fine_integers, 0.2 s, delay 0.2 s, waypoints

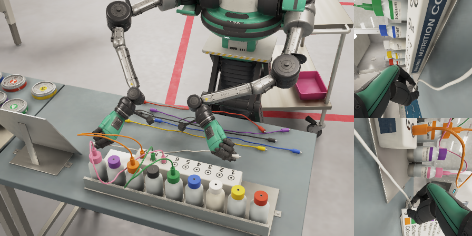R 608 -371 58, 19 -74 -65, 97 25 0, 4, tips 15 32 124, 16 57 126, 6 45 63, -10 42 57, -22 41 51. L 522 104 57, -16 75 -64, -98 -21 0, 3, tips 15 -33 124, 16 -58 126, 7 -44 65, -10 -42 57, -22 -41 52. Base. Camera 1527 286 1072, -72 -27 -64, -33 94 -3
60806,-37143,5777,14516,18726,-6696,357,1507,3244,12412,1586,5716,12569,633,4487,6310,-1037,4172,5661,-2168,4119,5144,52232,10387,5703,-18999,15374,8877,345,1515,-3274,12421,1620,-5798,12564,655,-4442,6516,-997,-4244,5721,-2161,-4118,5216,0,0,0

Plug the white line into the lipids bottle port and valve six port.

60110,-32091,6777,17597,18919,-4244,0,1615,4362,12104,1783,4527,12170,630,4488,6283,-1031,4296,5576,-2138,4149,5101,56338,10755,7703,-22152,14041,5880,0,1534,-3942,12269,1706,-5188,12381,650,-4449,6564,-1007,-4268,5716,-2069,-4031,5265,5,40,4
